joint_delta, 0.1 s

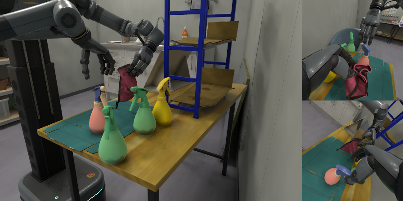R joints 41 43 -39 109 84 -76 -35, 511 -43 246, -1 0 -100, -4 100 0, 65, tips 17 6 124, 27 87 124, 6 88 124, -16 88 121. L joints 26 59 -31 104 105 -60 -3, 509 143 221, -43 -47 -77, -74 67 0, 2, tips 13 -29 123, 23 -46 123, 6 -48 125, -12 -46 120. Torso joints 729. Base. Camera 1148 -534 413, -58 75 -34, 79 61 -1

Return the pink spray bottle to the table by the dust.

R480505494516464527543493t499505500i499494500m500495500r500495500 L500501500502499501502498t505484496i499508496m500506496r500500500 B500500500
